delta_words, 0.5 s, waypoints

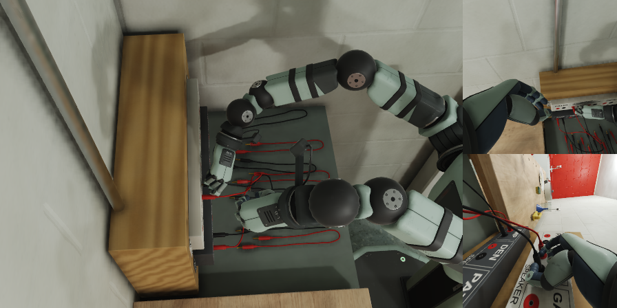R -64 1088 535, -55 81 -18, 8 -17 -98, 10, tips 15 23 90, 15 53 91, 5 38 52, -9 36 47. L 33 776 357, -8 79 60, 90 -20 39, 9, tips 13 -29 105, 18 -50 105, 3 -50 105, -10 -51 102. Base. Camera 1363, -1 87 50, 100 1 0

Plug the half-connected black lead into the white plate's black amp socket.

R right 17 away 2 tipaway 0 close 5t499504499i501497499m500499509r500498507 L down 1 near 1 open 1t500500500i500499500m500500500r500499500 B500500500
